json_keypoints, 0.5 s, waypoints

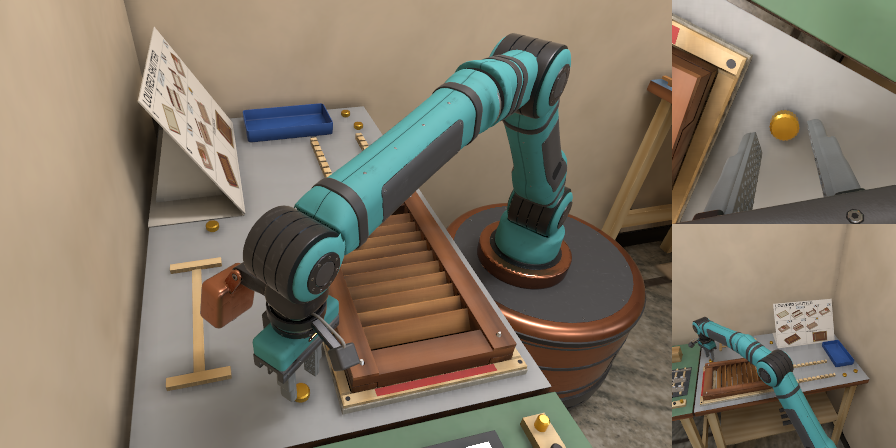R 772 586 42, 0 0 -100, 71 71 0, 38. Camera 794 966 607, -13 -77 -62, -99 16 2
{"arm": {"points": [772.1, 585.0, 162.5, 751.5, 565.0, 42.4, 792.5, 606.1, 42.5]}}

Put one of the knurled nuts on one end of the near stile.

{"arm": {"points": [772.5, 585.3, 136.4, 752.0, 565.3, 16.3, 792.9, 606.4, 16.5]}}
